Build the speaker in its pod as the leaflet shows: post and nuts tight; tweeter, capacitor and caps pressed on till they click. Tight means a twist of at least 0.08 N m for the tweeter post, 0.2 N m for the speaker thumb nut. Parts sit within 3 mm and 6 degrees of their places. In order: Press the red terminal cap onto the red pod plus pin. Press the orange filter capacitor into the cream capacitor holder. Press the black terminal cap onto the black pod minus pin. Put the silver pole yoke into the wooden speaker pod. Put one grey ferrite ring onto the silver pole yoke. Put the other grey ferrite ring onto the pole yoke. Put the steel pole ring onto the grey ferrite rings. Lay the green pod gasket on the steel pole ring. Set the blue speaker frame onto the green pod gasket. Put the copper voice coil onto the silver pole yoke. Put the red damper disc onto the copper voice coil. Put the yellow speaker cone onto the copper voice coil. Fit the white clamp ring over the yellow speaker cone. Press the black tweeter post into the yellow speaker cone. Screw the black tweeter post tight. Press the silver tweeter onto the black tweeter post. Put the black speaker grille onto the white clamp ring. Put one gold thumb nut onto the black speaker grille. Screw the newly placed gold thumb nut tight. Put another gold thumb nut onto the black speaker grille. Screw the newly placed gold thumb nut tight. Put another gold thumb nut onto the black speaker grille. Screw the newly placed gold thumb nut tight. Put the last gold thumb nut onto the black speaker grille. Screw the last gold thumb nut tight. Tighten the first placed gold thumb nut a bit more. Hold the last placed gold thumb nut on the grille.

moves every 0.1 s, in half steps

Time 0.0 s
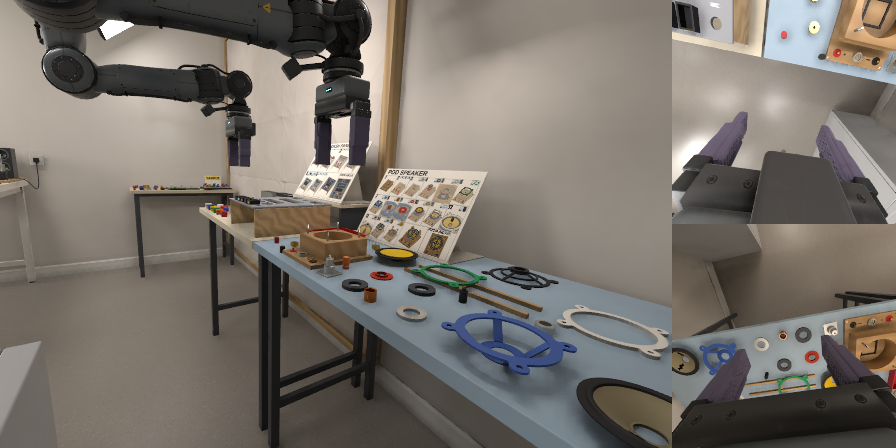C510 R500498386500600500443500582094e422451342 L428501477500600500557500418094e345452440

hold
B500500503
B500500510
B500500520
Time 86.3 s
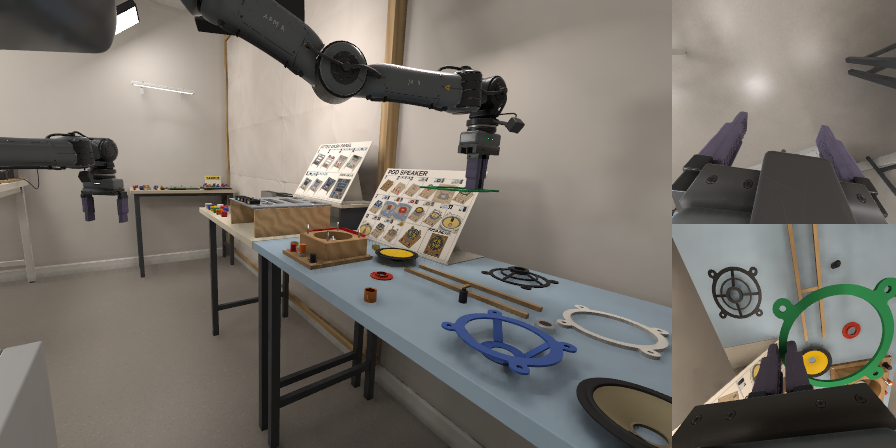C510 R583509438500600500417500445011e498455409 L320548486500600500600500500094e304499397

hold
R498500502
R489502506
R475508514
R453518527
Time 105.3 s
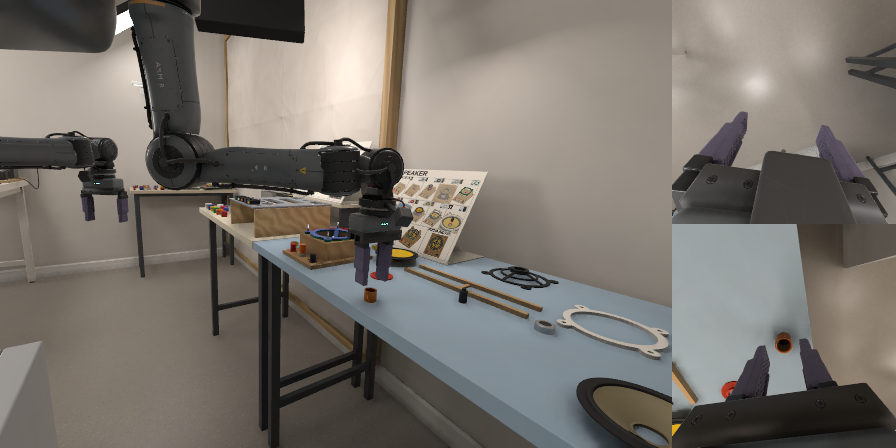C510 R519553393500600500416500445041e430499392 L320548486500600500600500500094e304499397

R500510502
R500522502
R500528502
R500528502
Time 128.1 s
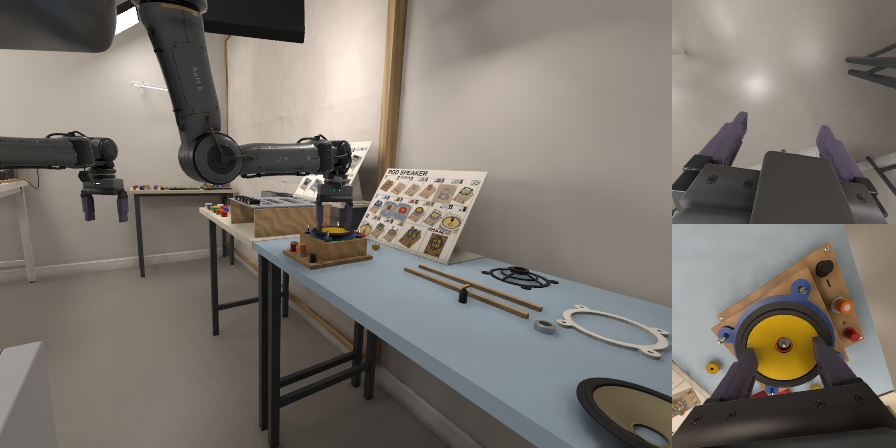C510 R498544469500600500403500475072e437497403 L320548486500600500600500500094e304499397

R500508500
R500506500
hold
hold
R500500500500500500492
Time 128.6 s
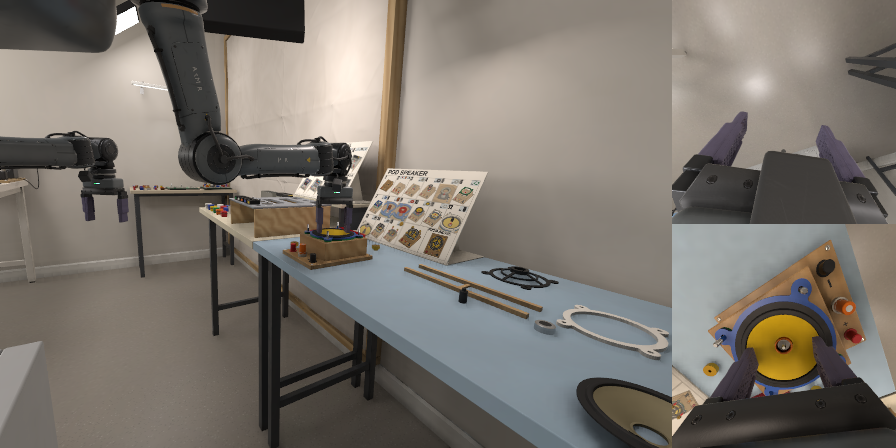C510 R498546469500600500403500475073e437497403 L320548486500600500600500500094e304499397

hold
hold
hold
hold
hold
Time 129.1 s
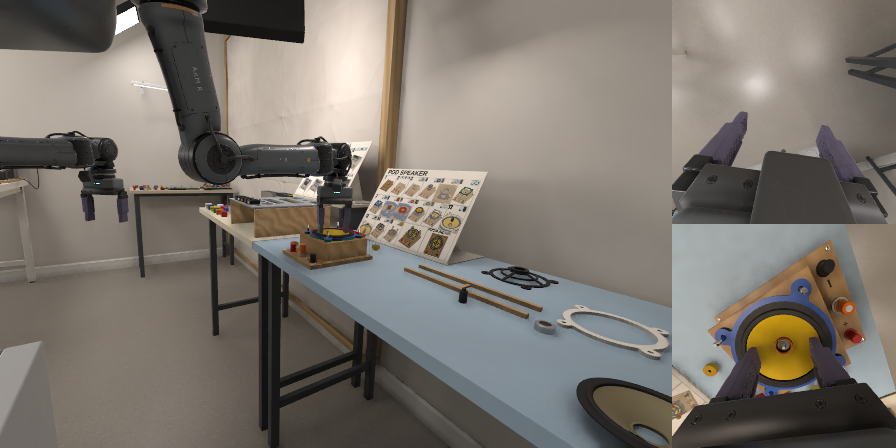C510 R498546469500600500403500475065e437497403 L320548486500600500600500500094e304499397

R500494500
R500480500
R507466495
R517456485496498497500
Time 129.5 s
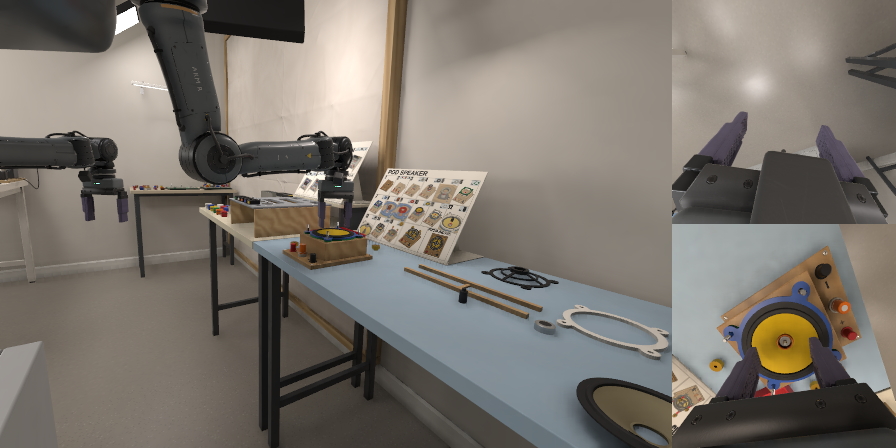C510 R499540468501600500403500474065e437497404 L320548486500600500600500500094e304499397

R536454465495496495460
R558462445491494494500
R572470431489492492500
R577472426487492492500
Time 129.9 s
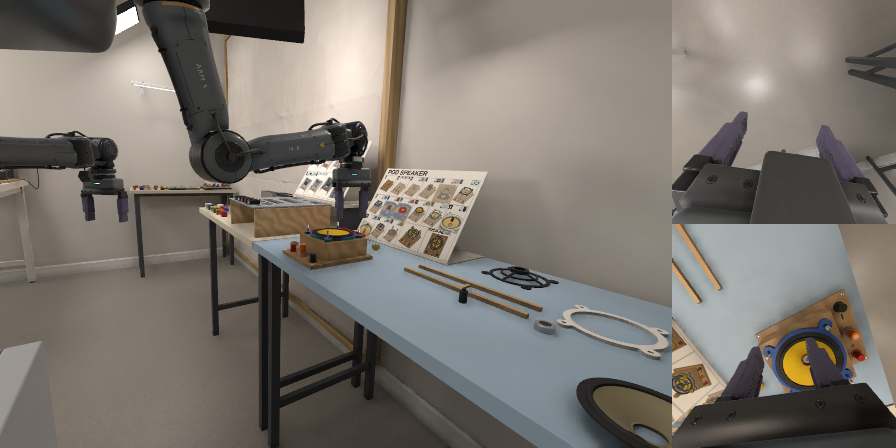C510 R513532456506600493405504469049e443497401 L320548486500600500600500500094e304499397

R575476425487492492500
R575476427487492492500
R575476427487492492500
R577474426487492492500
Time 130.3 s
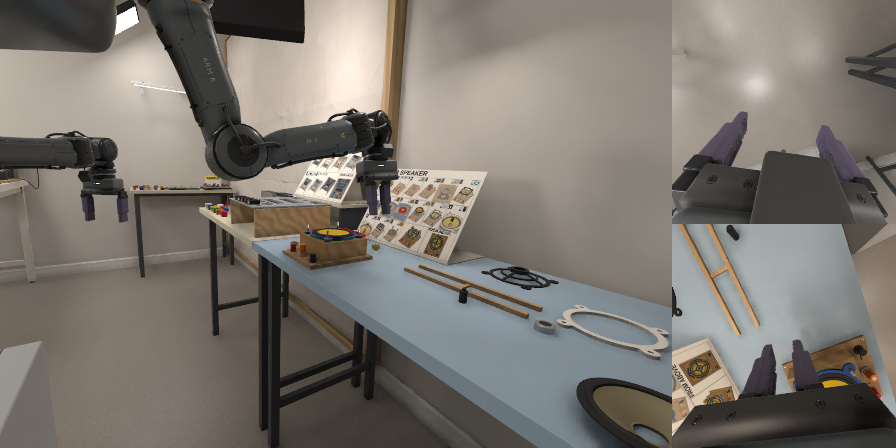C510 R530526439513598484407506463025e452495396 L320548486500600500600500500094e304499397

R577476426487492492500
R575476427487492492500
R575474427487492492500
R577474426487492494500
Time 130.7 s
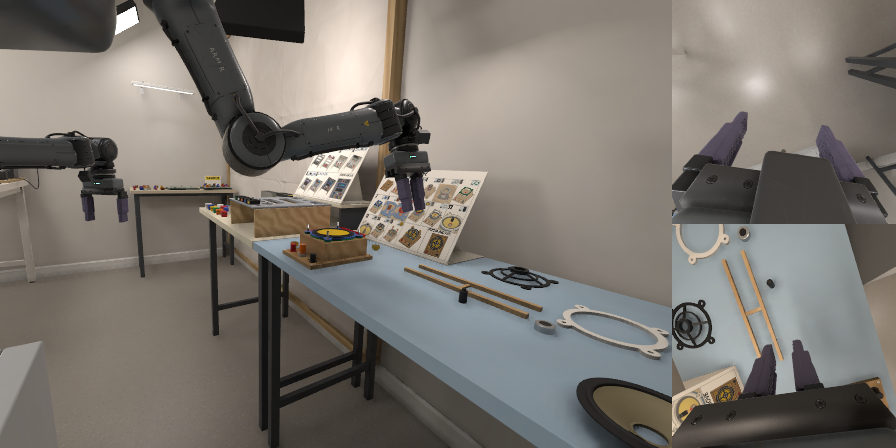C510 R547521423520595475410507457025e462491389 L320548486500600500600500500094e304499397

R577474426487492494500
R575474427487492492500
R575476427487492492500
R575476427487492494500
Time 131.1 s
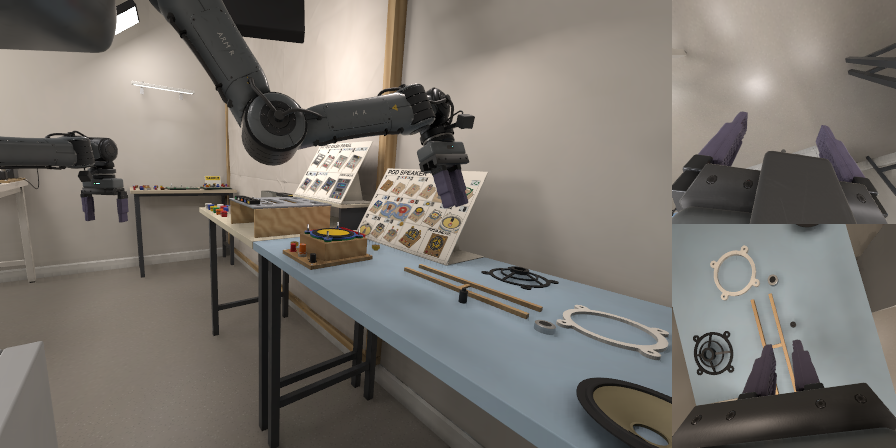C510 R564515406526591467413507450025e473485382 L320548486500600500600500500094e304499397

R575474427487492494500
R575472427487492494500
R575474427487494494500
R577474428487494494500
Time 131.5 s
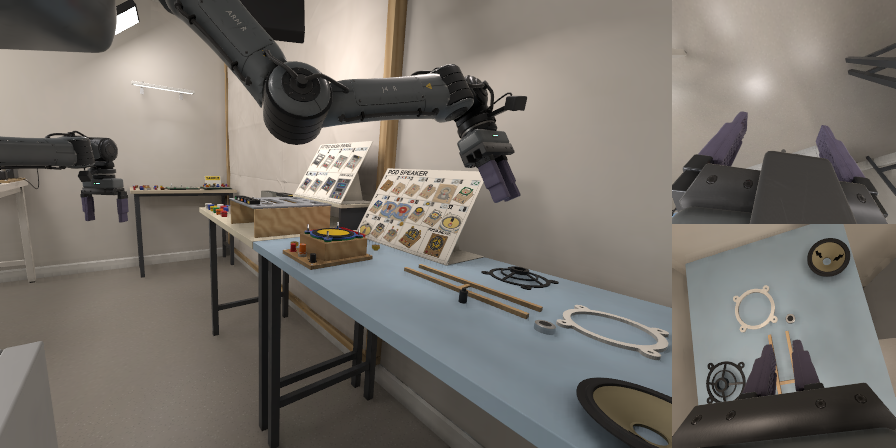C510 R579510392531587461416505446025e483476375 L320548486500600500600500500094e304499397

R577472428487492494500
R575472427485492493500
R573474427485494493500
R572476431487494494500
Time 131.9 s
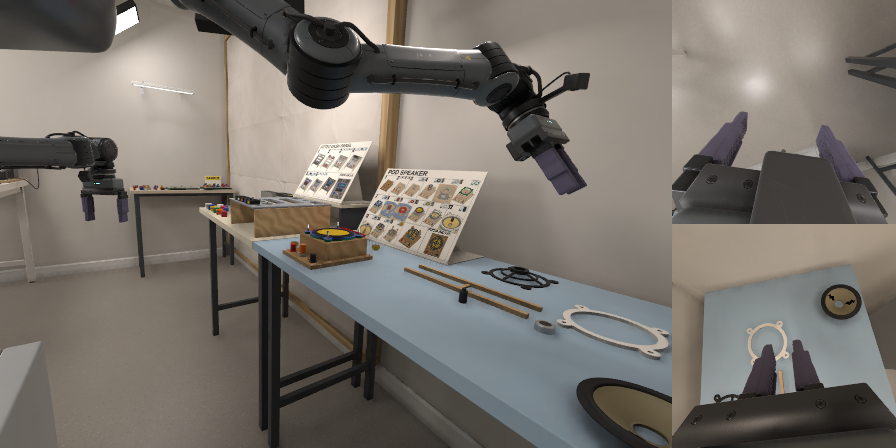C510 R598504373537580452420502440025e493463369 L320548486500600500600500500094e304499397

R565478438489494494500
R553480448491494494500
R539486462492496497500
R524492476494498497500
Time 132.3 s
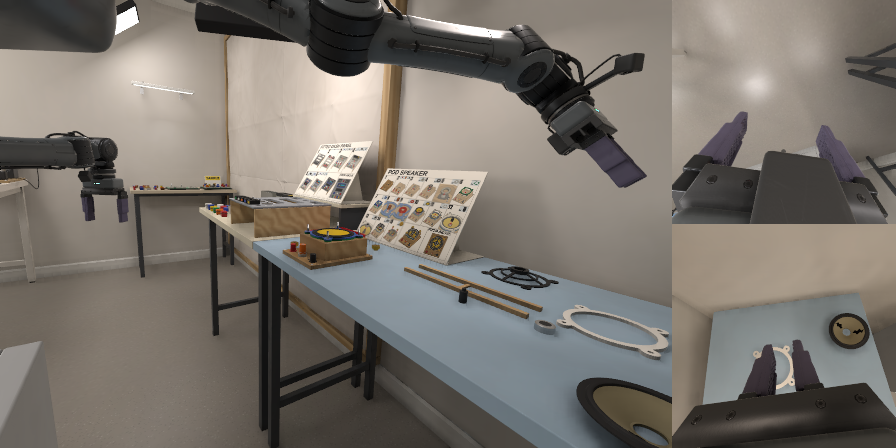C510 R609500363541575448422500438025e500452369 L320548486500600500600500500094e304499397

R512496488
R503500494
hold
hold
hold
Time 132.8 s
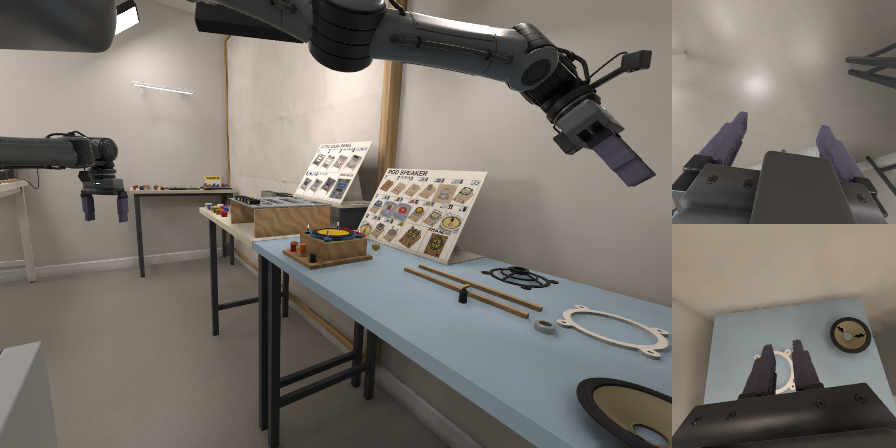C510 R610499362542575448422500437025e500451369 L320548486500600500600500500094e304499397

R500506500e498510500 L500506500
R500516500e498518500 L500516500e500516500
R500526500e500526500 L500524500e500526500
R500534500e500536500 L500534500e500536500
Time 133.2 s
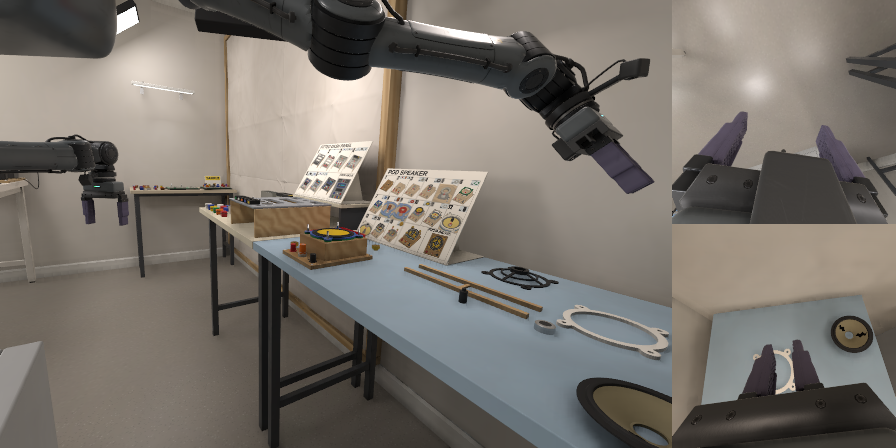C510 R610503362542575448422500437025e500454369 L320551486500600500600500500094e304502397

R500542500e500542500 L500544500e500542500
R500552500e500544502 L500550500e500542498
R500552500e500542502 L500550500e502540498
R500544500e500540500 L500546500e500540498
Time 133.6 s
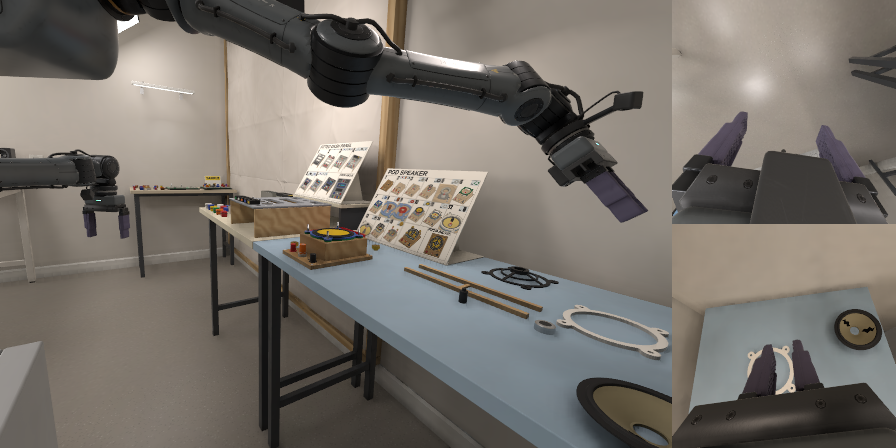C510 R610514362542575448422500437025e500464369 L320562486500600500600500500094e304512397

R500540500e500540500 L500540500e500540500
R500536500e500540500 L500536500e500540500
R500538500e500540500 L500538500e500540500
R500540500e500540500 L500540500e500540500
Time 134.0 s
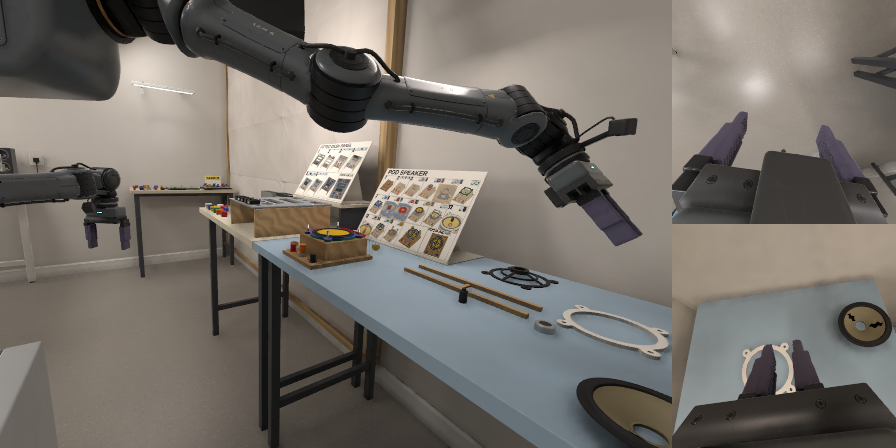C510 R610521362542575448422500437025e500473369 L320570486500600500600500500094e304521397

R500540500e500540500 L500538500e500540500
R500540500e500540500 L500538500e500540500
R500540500e500540500 L500542500e500540500
R500536500e500540500 L500538500e500540500
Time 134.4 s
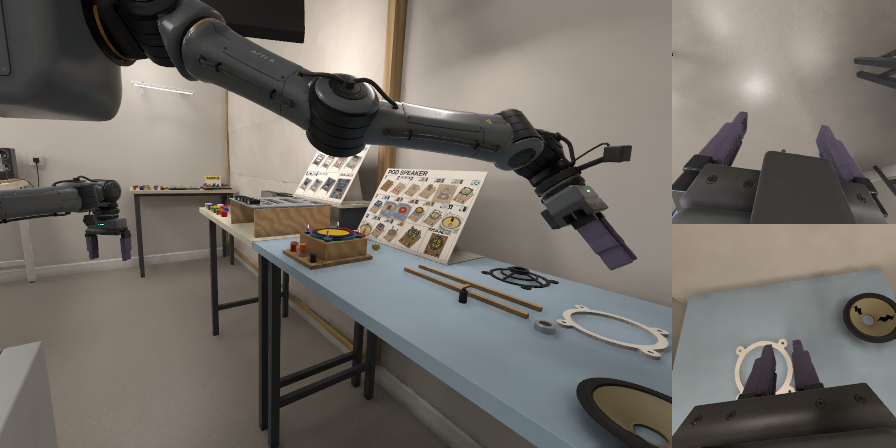C510 R610532362542575448422500437025e500482369 L320580486500600500600500500094e304530397

R500540500e500540500 L500540500e500540500
R500542500e500540500 L500540500e500540500
R500538500e500540500 L500538500e500540500
R500538500e500540500 L500540500e500540500
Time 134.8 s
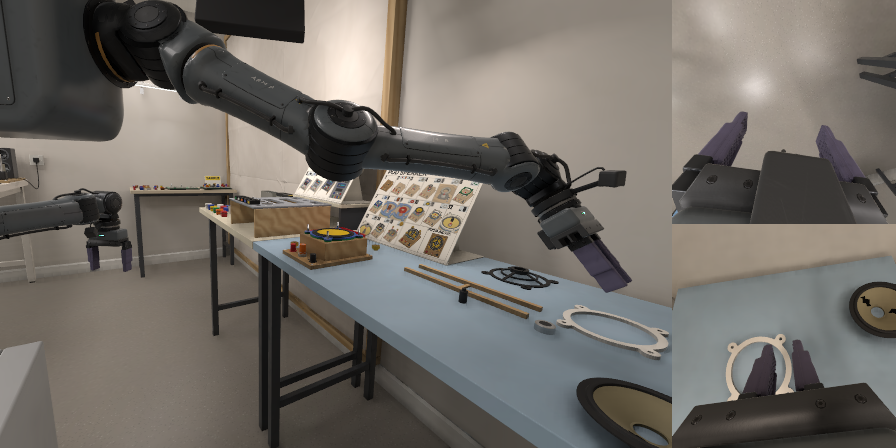C510 R610541362542575448422500437025e500491369 L320589486500600500600500500094e304539397

R500540500e500540500 L500540500e500540500
R500540500e500540500 L500538500e500540500
R500536500e500540500 L500536500e500540500
R500528500e500538498 L500530500e500540500
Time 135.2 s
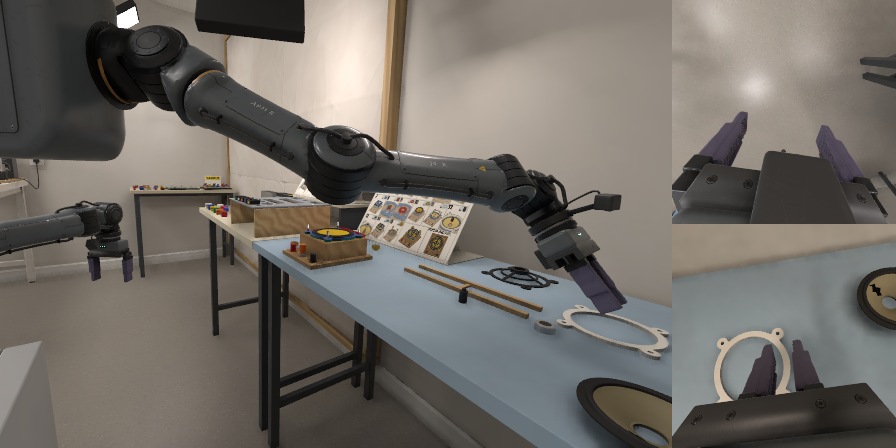C510 R610549362542575448422500437025e500500369 L320598486500600500600500500094e304548397

R500520500e500528498 L500520500e500530502
Re500514498 Le500514502
hold
hold
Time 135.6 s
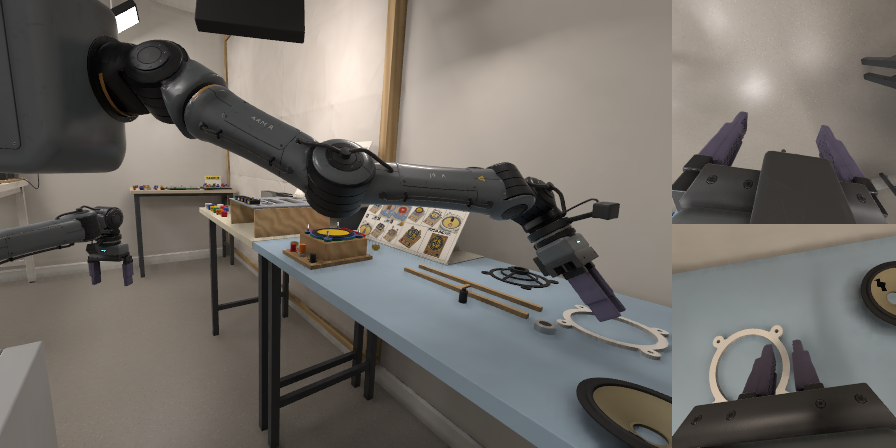C510 R610552362542575448422500437025e500504369 L320600486500600500600500500094e304552397

hold
R502514498498500500500 L500502500
R504526499
R506532499
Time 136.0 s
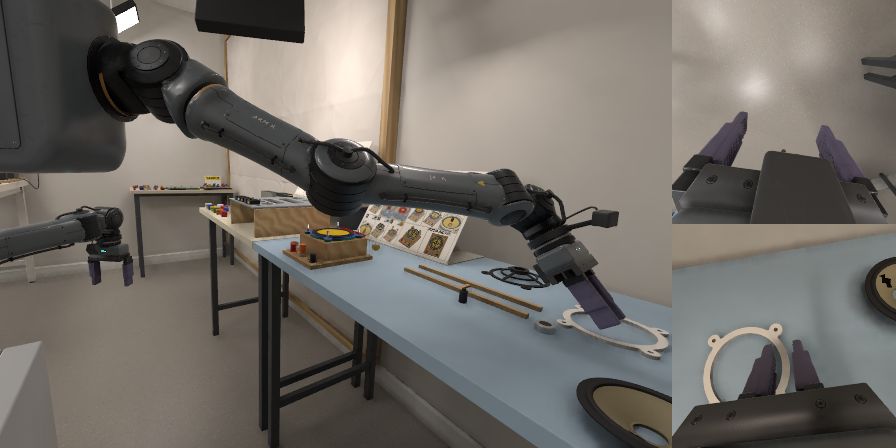C510 R610555362542574447422499437025e501503370 L320600486500600500600500500094e304552397

R506534499500498500500
R504528499
R500518498
R500508500
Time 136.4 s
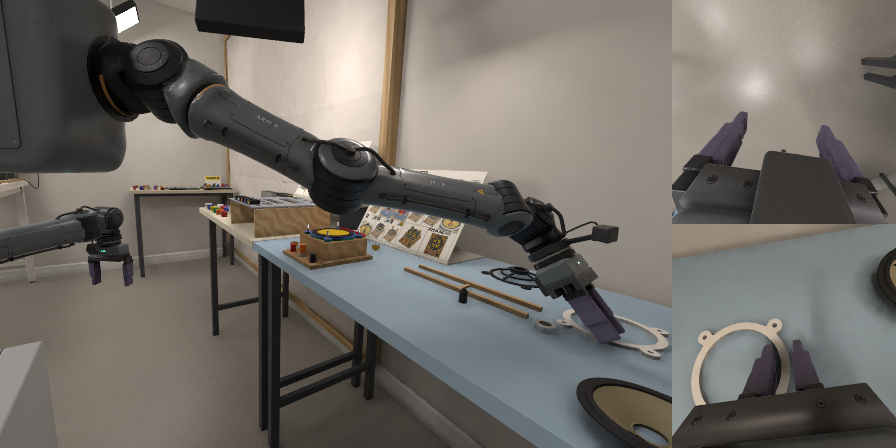C510 R611560361542574448423499437025e502503372 L320600486500600500600500500094e304552397

hold
hold
R500500500500500500476
hold
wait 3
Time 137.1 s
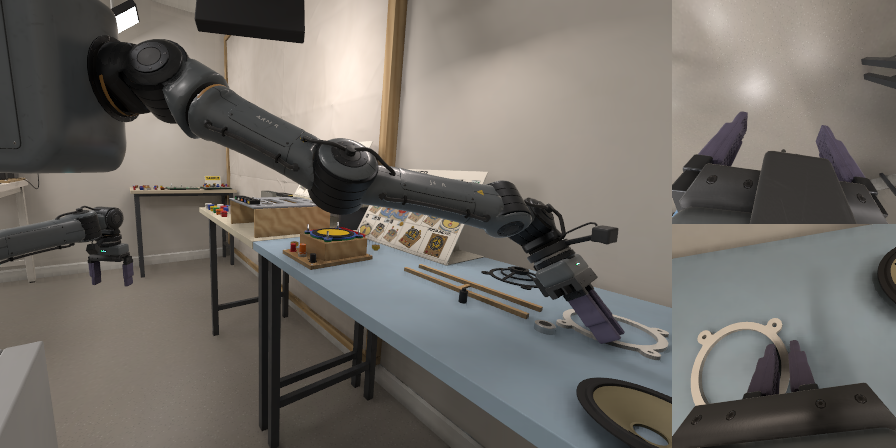C510 R611561362542574448423499437012e502503373 L320600486500600500600500500094e304552397

hold
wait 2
R500498500 L500498500
R500490500e500492500 L500490500e500490500
R500480500e500480500 L500480500e500478500
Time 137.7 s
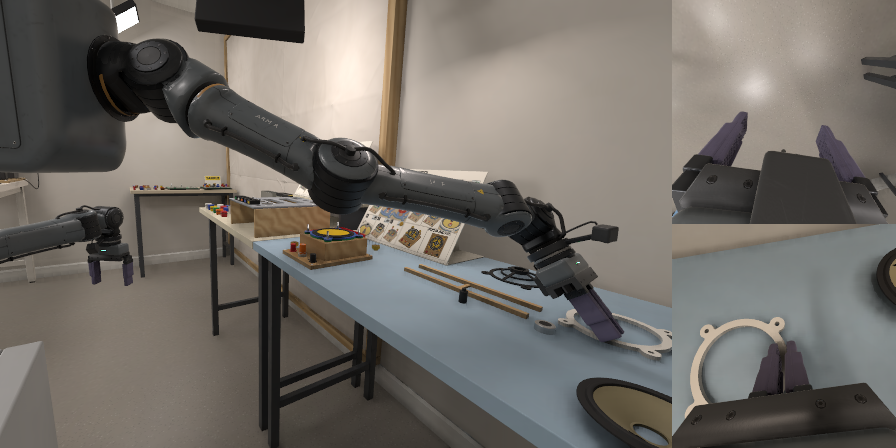C510 R611560361542574448423499437010e501502372 L320599486500600500600500500094e304551397

R500470502e500468500 L500470500e500468500
R500462500e500464500 L500462500e500462500
R500452500e498460498 L500454500e500460500
R500452500e499460496 L500452500e500460500
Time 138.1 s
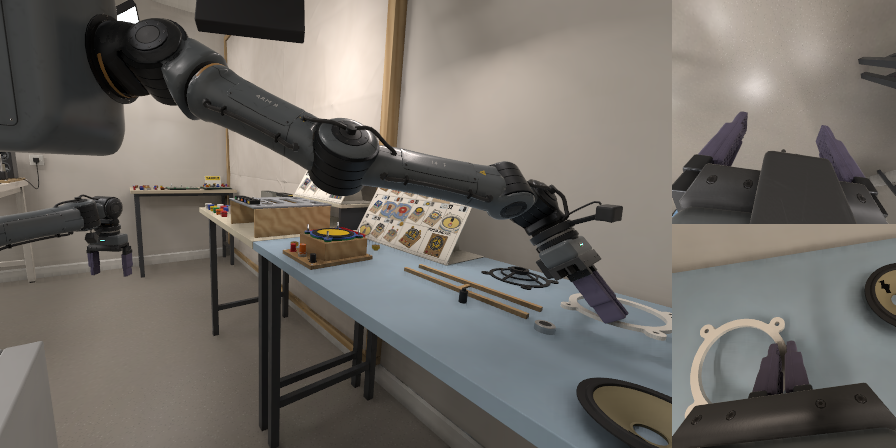C510 R611551362542574448423499437010e501494372 L320591486500600500600500500094e304543397

R500454500e500460498 L500454500e500460502
R500458500e500460500 L500458500e500460500
R500460500e500460500 L500460500e500460500
R500464500e500460500 L500464500e500460500
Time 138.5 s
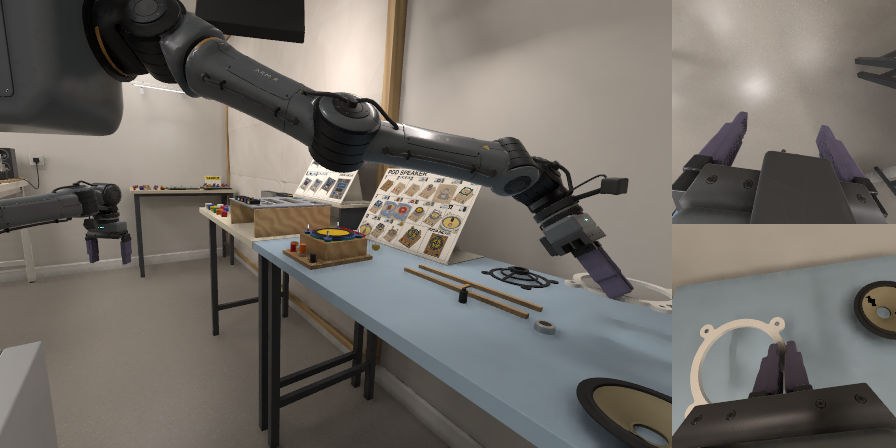C510 R611542362542574448423499437010e501485372 L320582486500600500600500500094e304534397

R500462498e500460500 L500462500e500460500
R500458500e500460500 L500460500e500460500
R500460500e500460500 L502460500e500460500
R500462500e500460500 L502460500e500460500
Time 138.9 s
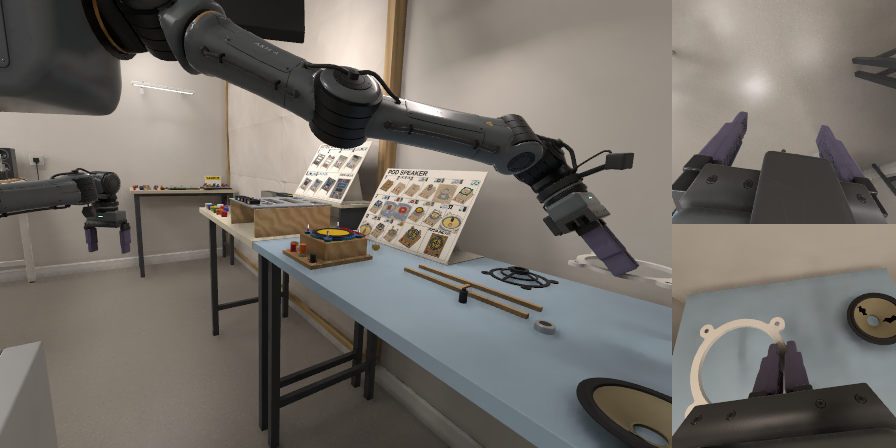C510 R611532362542574448423499437010e501476372 L320572486500600500600500500094e304525397

R500460500e500460500 L500460500e500460500
R500458500e500460500 L498460500e500460500
R500460500e500460500 L500462500e500460500
R500462500e500460500 L500462500e500460500
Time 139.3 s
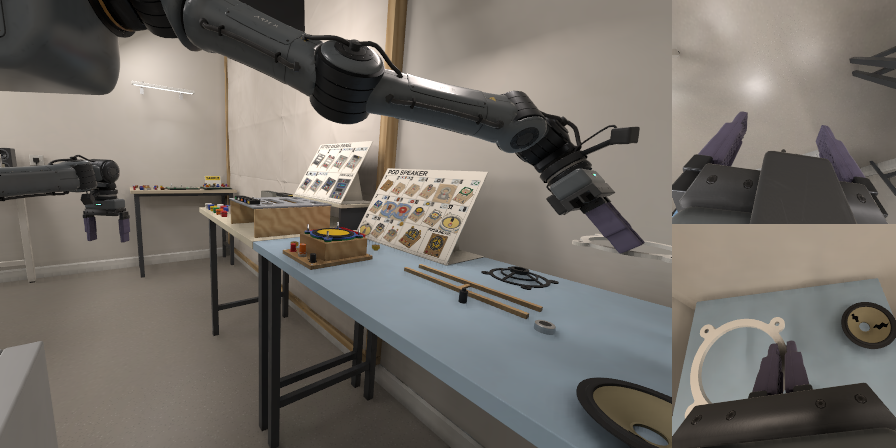C510 R611523362542574448423499437010e501467372 L320563486500600500600500500094e304516397

R500462500e500460500 L500460500e500460500
R500460500e500460500 L500460500e500460500
R500460500e500460500 L500462500e500460500
R500460500e500460500 L500462500e500460500
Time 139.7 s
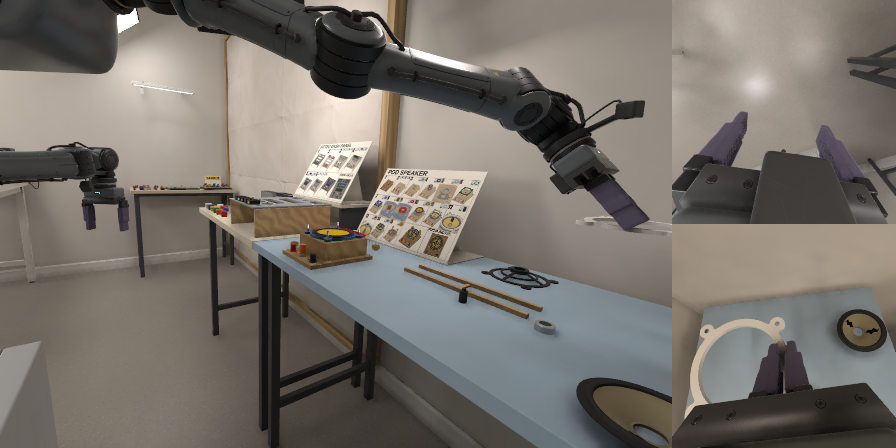C510 R611514362542574448423499437010e501458372 L320554486500600500600500500094e304507397

R500466500e500462502 L500466500e500460500
R500474500e501464506 L500474500e500462498
R500486500e501476504 L500484500e500476498
hold
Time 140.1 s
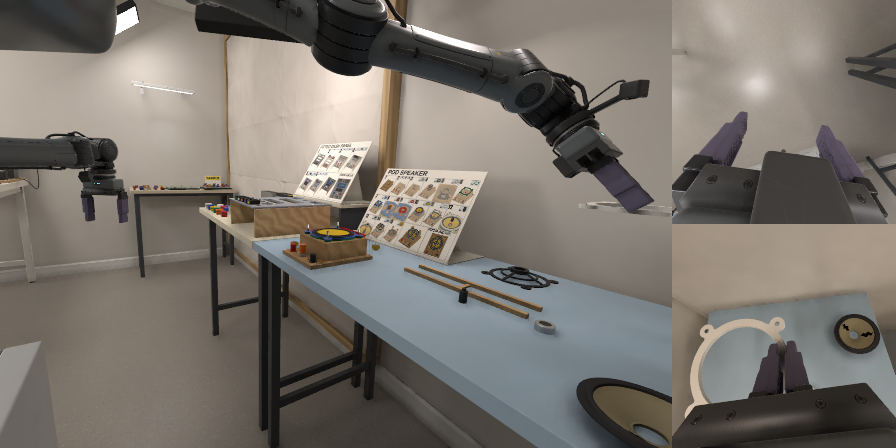C510 R611509362542574448422499437010e501450373 L320548486500600500600500500094e304499397

R500498500
hold
hold
hold
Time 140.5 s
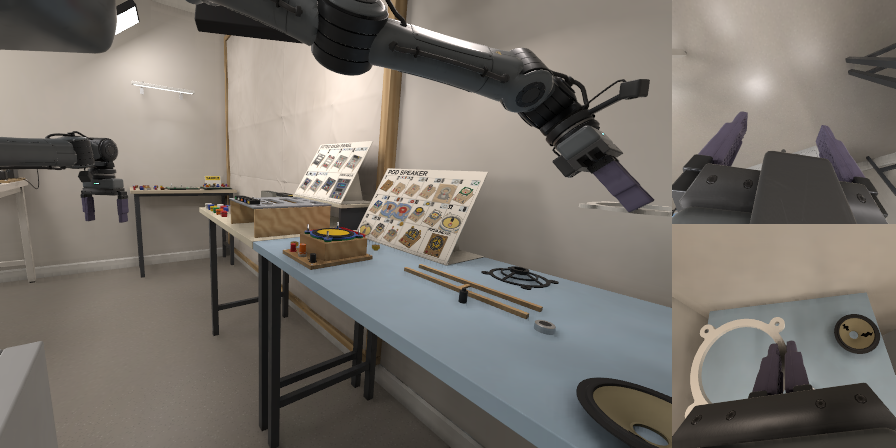C510 R611508362542574448423499437010e501451372 L320548486500600500600500500094e304499397

R490502511502496502500
R478506523501490504500
R457514540503482509500
R440518559506476511500
